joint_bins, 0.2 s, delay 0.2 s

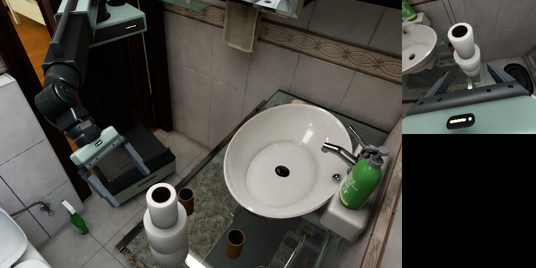R joints 27 268 32 -62 -54, 913 -301 251, 63 21 -75, 32 -95 0, 100. Torso joints 728. Camera 1325 -420 809, -55 46 -69, 64 77 1

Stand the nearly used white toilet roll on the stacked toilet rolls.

128 127 128 128 128 232 128
